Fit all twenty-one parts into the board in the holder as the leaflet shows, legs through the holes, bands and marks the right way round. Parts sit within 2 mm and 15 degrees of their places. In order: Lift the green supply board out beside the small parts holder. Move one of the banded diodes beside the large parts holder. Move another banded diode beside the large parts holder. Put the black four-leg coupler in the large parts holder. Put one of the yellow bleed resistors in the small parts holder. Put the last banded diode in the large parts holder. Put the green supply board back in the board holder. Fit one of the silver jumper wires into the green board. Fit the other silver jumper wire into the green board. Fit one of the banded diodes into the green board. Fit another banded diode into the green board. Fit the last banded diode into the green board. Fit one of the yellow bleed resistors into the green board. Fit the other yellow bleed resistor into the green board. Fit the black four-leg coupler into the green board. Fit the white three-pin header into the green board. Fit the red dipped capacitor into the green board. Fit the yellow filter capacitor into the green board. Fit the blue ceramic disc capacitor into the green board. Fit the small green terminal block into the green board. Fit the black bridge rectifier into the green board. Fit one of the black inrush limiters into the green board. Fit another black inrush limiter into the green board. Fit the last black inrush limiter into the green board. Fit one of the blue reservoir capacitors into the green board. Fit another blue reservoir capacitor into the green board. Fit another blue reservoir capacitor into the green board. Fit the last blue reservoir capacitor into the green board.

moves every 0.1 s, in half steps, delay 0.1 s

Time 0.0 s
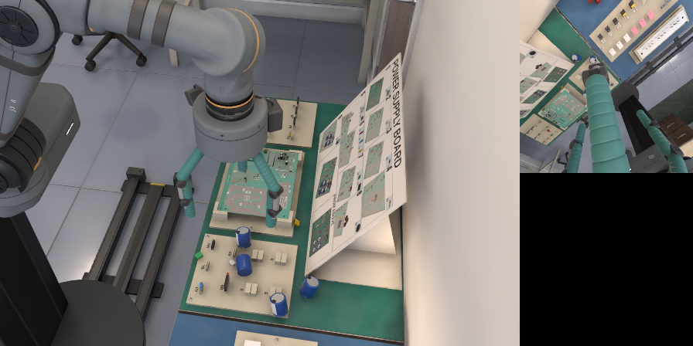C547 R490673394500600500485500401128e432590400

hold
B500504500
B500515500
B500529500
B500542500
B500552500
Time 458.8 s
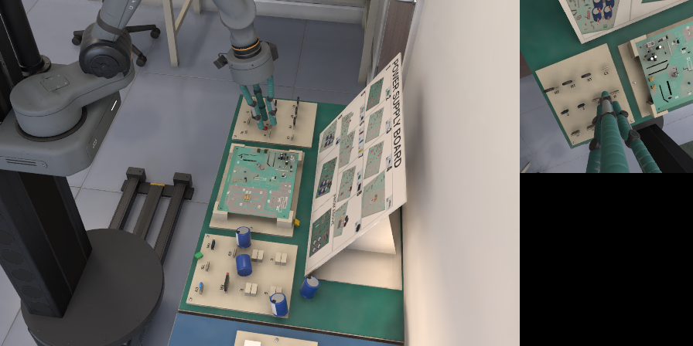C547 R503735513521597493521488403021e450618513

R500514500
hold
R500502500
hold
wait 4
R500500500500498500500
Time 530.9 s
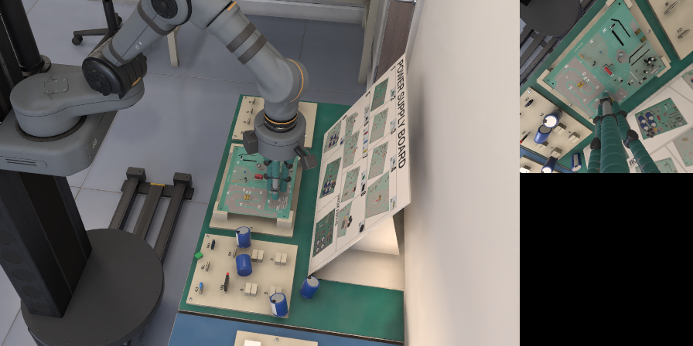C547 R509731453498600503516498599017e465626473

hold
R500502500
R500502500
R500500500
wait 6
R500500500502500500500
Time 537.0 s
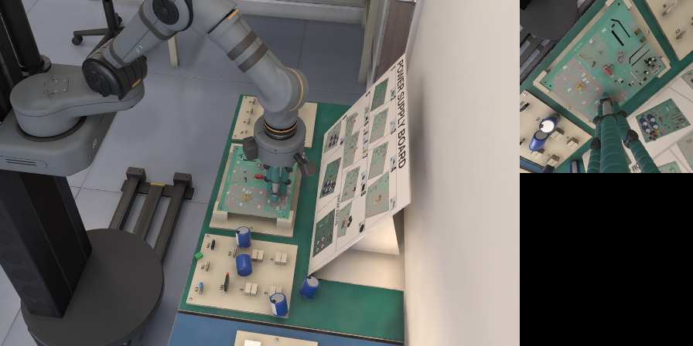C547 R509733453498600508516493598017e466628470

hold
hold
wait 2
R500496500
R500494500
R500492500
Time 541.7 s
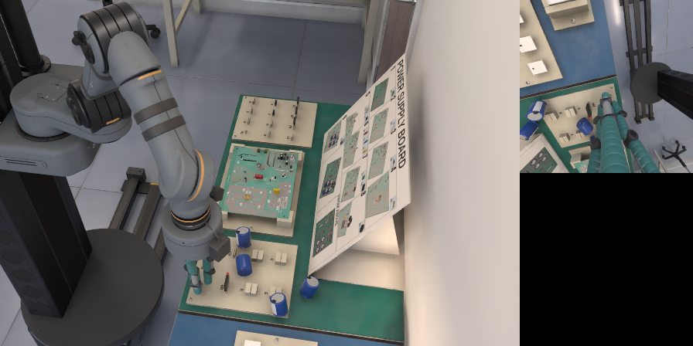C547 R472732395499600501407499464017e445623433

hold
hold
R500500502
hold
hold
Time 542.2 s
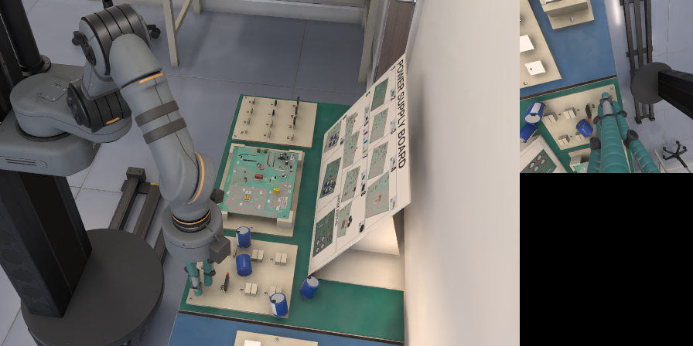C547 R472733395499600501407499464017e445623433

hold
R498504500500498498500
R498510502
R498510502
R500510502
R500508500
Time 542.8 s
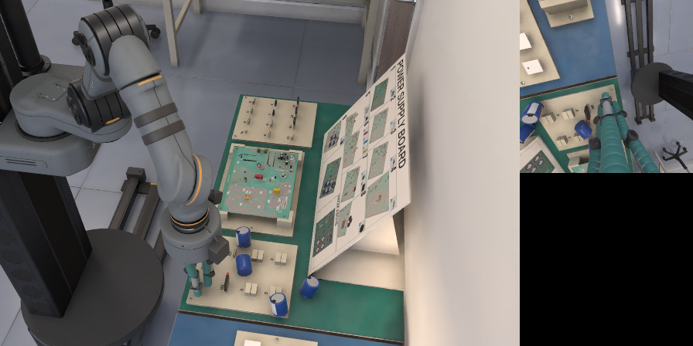C547 R472735396500600501407500464017e445624433

R500506500
R500504500
hold
hold
R500500500500500500483
hold
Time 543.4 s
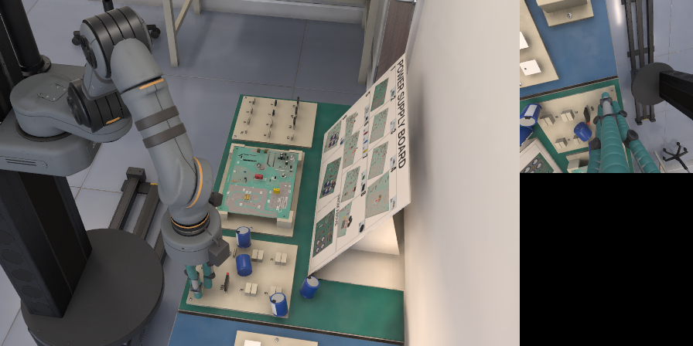C547 R472736396500600501407500464017e445624432

hold
hold
hold
hold
hold
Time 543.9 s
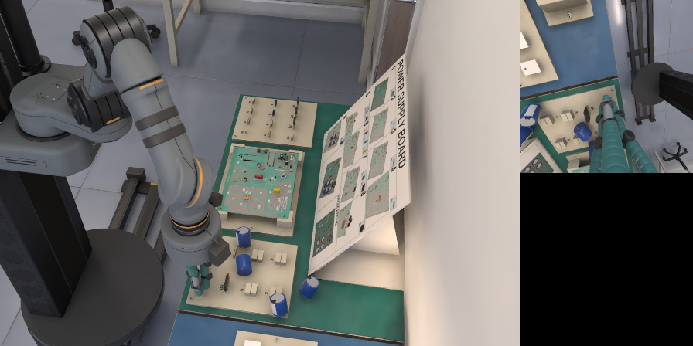C547 R472736396500600501407500464006e445624432

hold
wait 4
R500498500
R500496500
R500496500
R500496500
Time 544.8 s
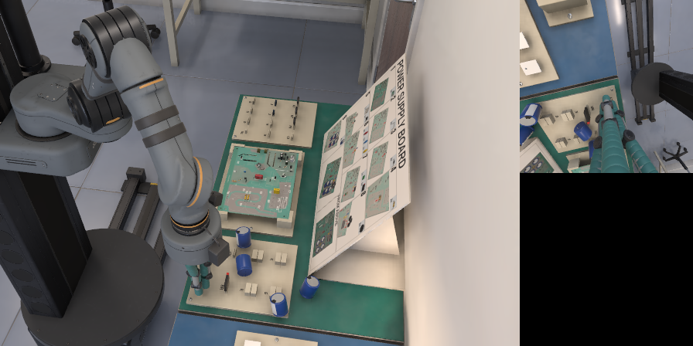C547 R472736396500600501407500464005e445624433

R500494500
R500490500
R500484500500498500500
R502476502500494500500
R505466505500488500500
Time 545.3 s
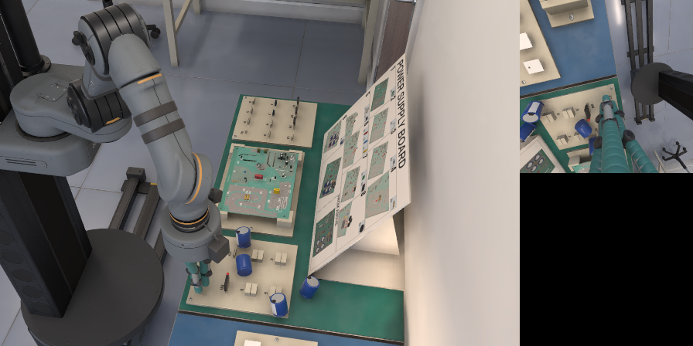C547 R472733396500600501407500463005e444623433

R508460511500484500500
R515464520500478500500
R522474529500472500500
R529488538500468502500
R533496546500468502500
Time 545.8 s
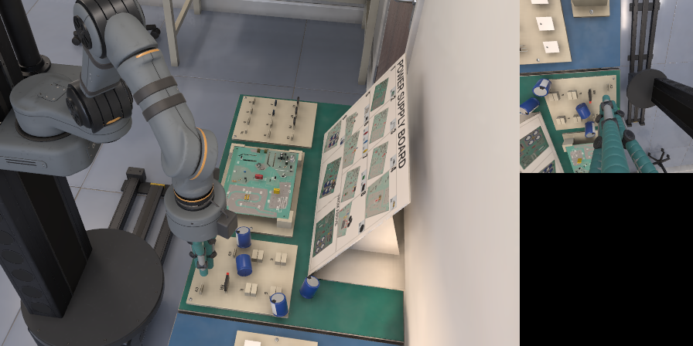C547 R475724400500600500415500447005e443619439

R537500549500466500500
R539500551502466500500
R540500553502466500500
R542500553502466500500
R542500555500466498500
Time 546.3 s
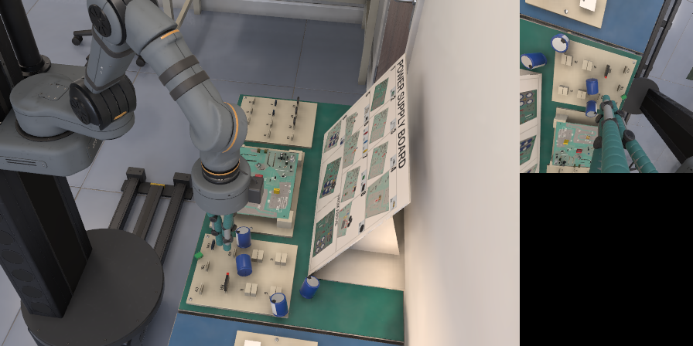C547 R485723414499600500437500422005e447619447

R542500557500464498500
R540500557502466500500
R542500555502466500500
R542500555500466500500
R542500555500466500500
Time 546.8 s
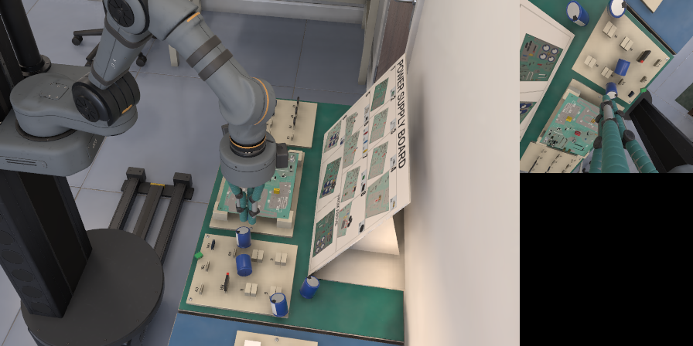C547 R496723430499600501466501406005e453619455

R542500555500464500500
R542502553502464498500
R539500551502466498500
R535500548500468500500
R532500542500470500500
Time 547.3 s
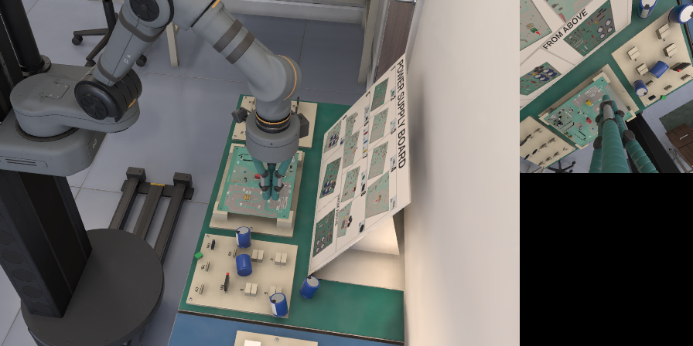C547 R507724445499600501500501400005e459620462

R529502538502472500500
R524506531502474500500
R519510524500476498500
R515514518500480498500
R510518513500484500500
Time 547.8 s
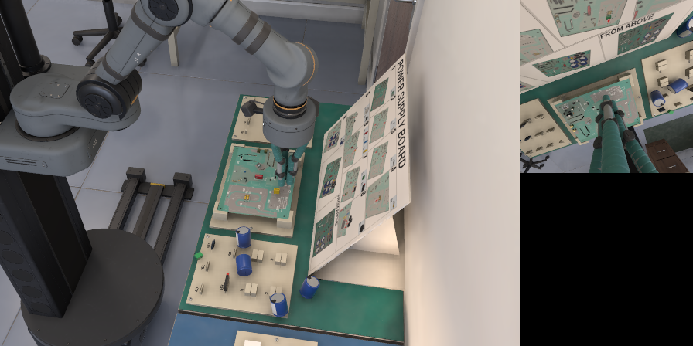C547 R514725455499600501526501403005e464623467

R505520507500488500500
R503522504500490500500
R500520502
R500514500
R500508500
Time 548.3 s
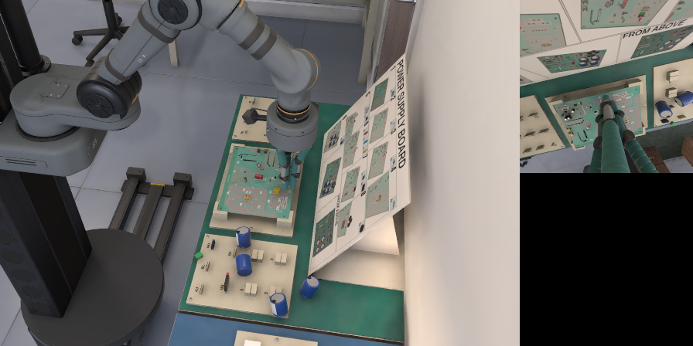C547 R515730457499600501536501407005e467625467

hold
hold
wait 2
R498502502
R498504502
hold
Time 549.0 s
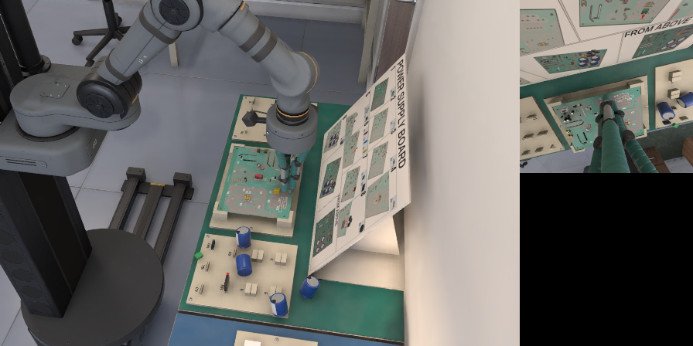C547 R515732457499600501536501407005e467625467

R500504500
hold
hold
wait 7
R500500500502500502500
hold
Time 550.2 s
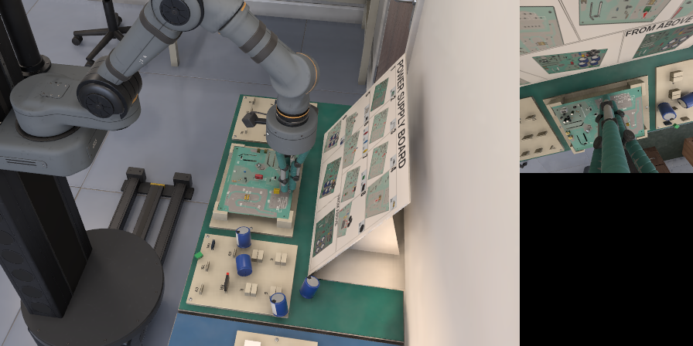C547 R515732457499600501536501407005e468625467

R500502500500500500500
hold
R500502500
R500504500
hold
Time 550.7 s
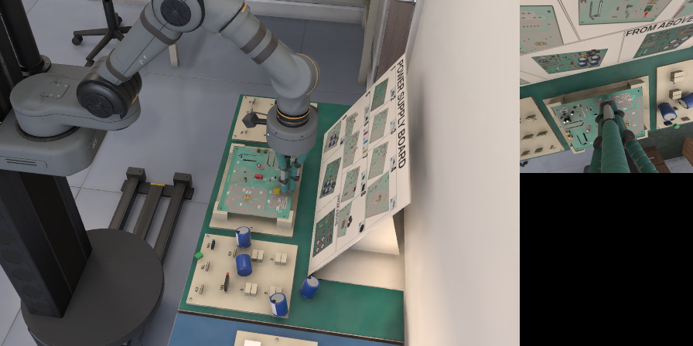C547 R515733457498600501536502407005e468626467

R500502500
R500502500
R500502500
R500502500
hold
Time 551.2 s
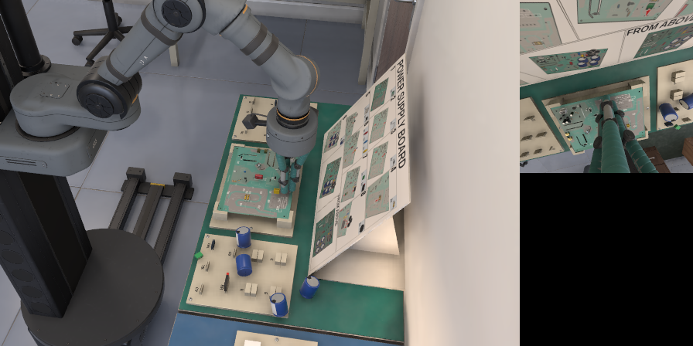C547 R515733457498600501536502407005e468626467

hold
hold
R500500500500500500510
R500500500500500500504
hold
hold
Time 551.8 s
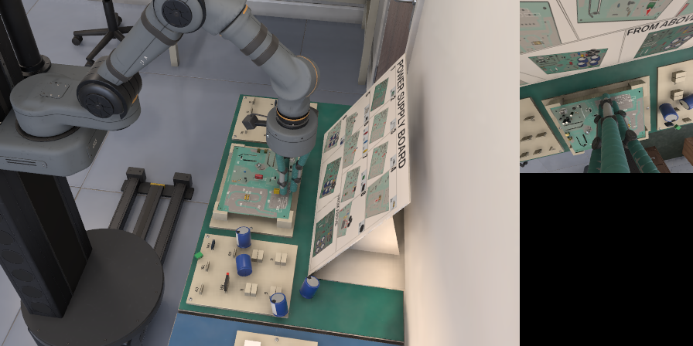C547 R515734457498600501536502407010e468626467

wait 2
R500498500
R500494500
R500492500
R500490500
R500486500500502500500
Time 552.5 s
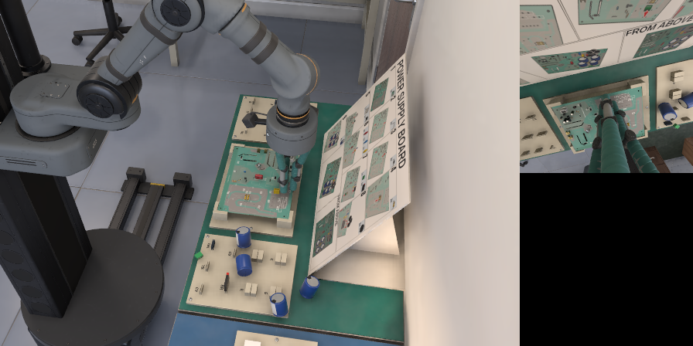C547 R515732457498600501536502407010e468626467

R500484500500506500500
R498486498500512500500
R498490498500518500500
R495490497500524500500
R493490495500530502517
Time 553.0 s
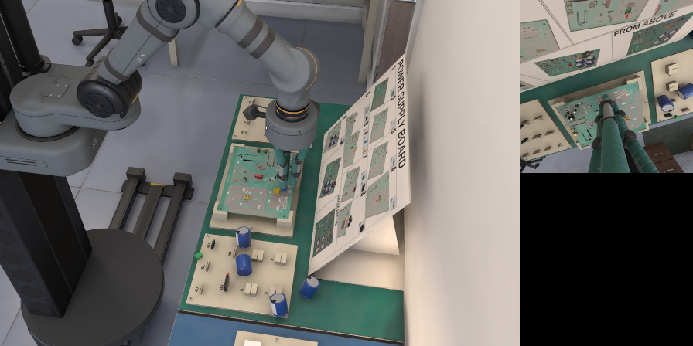C547 R515729457499600501525502403010e466624467

R491490493500534502500
R489492491500534500500
R486494490500536500500
R486494490498536500500
R486496490498536500500
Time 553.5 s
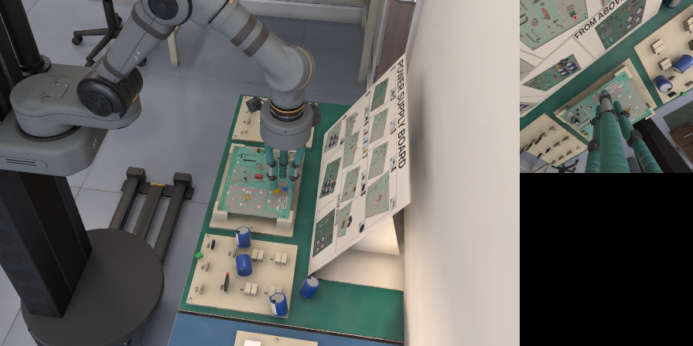C547 R512726455499600502493501400027e464623467

R484498488500536500500
R484500488500536502500
R484500488500536502500
R484500488500536500500
R484500486498536500500
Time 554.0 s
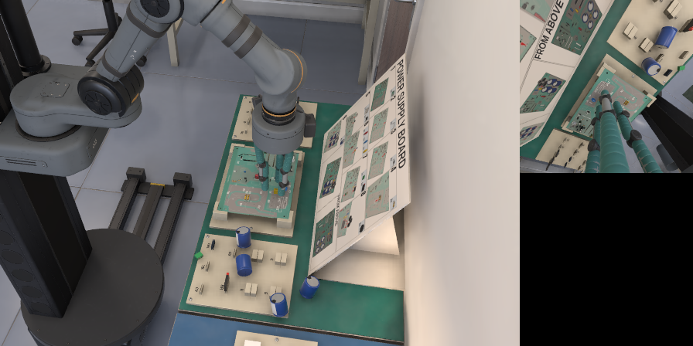C547 R508726451499600502459501409027e461621466

R482500484498536500500
R482500486500534500500
R482500486500534500500
R484500486500536502500
R484500486500536502500
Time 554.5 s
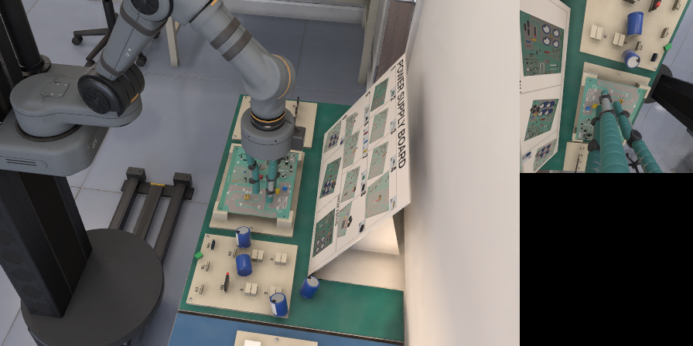C547 R503726447499600501430500428027e458620465

R482500486498536500500
R482500486498536500500
R480500487500536500500
R482500484500534500500
R482500484500536502500
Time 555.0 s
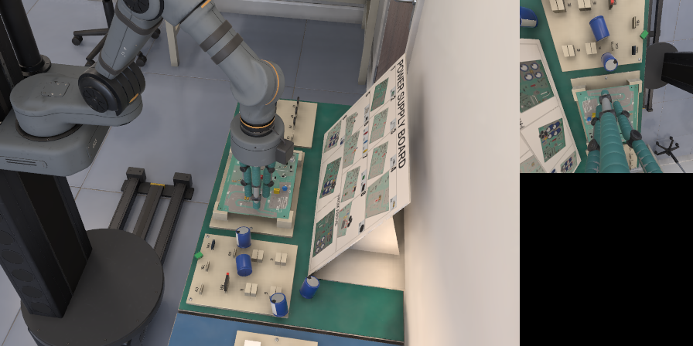C547 R498726443499600501410500457027e455619465

R482500486498536502500
R482500486498536500500
R482498486500536500500
R480500485500536500500
R480500485498536500500
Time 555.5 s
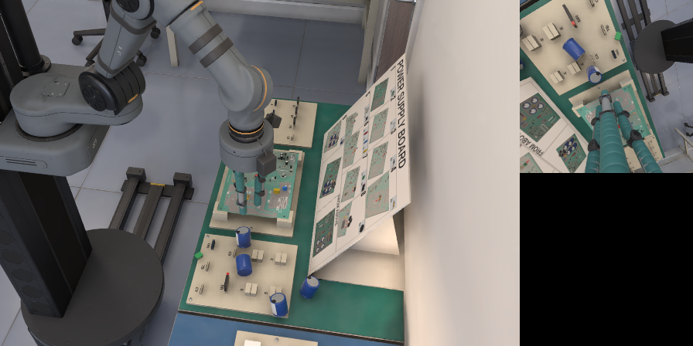C547 R493726439499600501400499490027e453618464

R482500486500534502500
R482500486500534502500
R482500484498536500500
R482500486498536500500
R482500486500536500500
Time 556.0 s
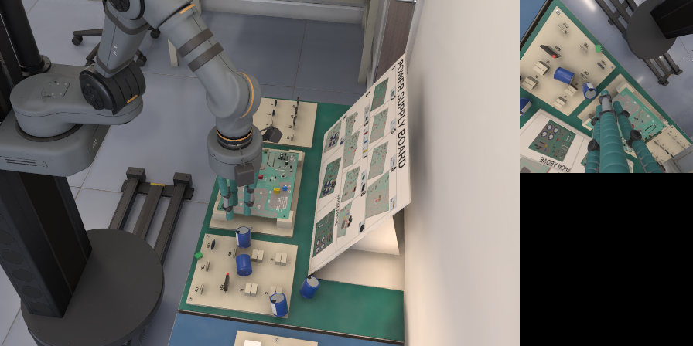C547 R488726435499600501403499525027e450617463

R482500484500536500500
R482500484500536500500
R480500487500536502500
R480500487498536502500
R482500484498536500500
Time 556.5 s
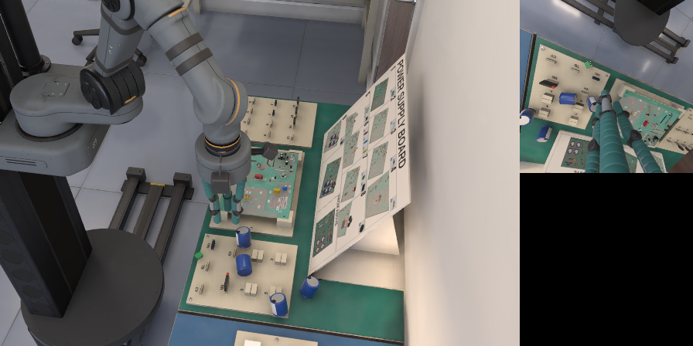C547 R483726431499600501418498557027e448617461

R484500486500534500500
R482500486500534500500
R484500486500534500500
R491500491500520500500
R497500496498506502500
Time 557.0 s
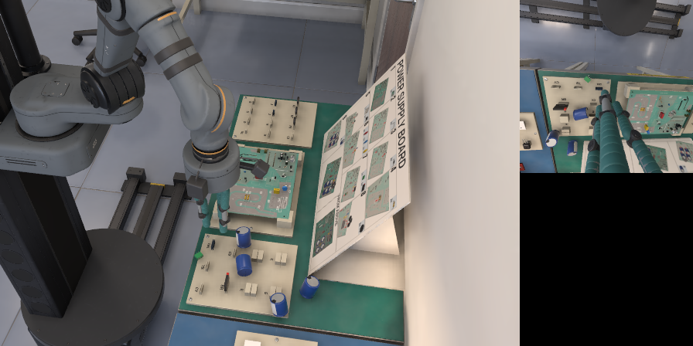C547 R478726427500600501440499580027e446617460

R500500500
hold
R498500500500502500500
R493500495500516500500
R486500490500530500500
